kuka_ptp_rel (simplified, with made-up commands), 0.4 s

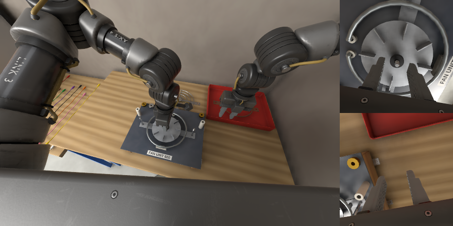R joints 120 34 -120 130 -65 11 13, 420 -236 161, 0 0 -100, -18 -98 0, 36. L joints 109 2 -107 123 -67 8 109, 375 33 129, 0 0 -100, -98 18 0, 40. Torso joints 749. Base. Head 3 55. Camera 123 3 584, 57 3 -82, 5 -100 0

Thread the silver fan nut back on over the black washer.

R: PTP_REL {A1 -0.07, A2 -0.07, A3 -0.03, A4 -0.30, A5 0.00, A6 0.11, A7 -0.22}
L: PTP_REL {A1 1.04, A2 6.50, A3 -1.84, A4 -5.49, A5 -1.10, A6 3.12, A7 -11.90}
L: GRIP(42.8)
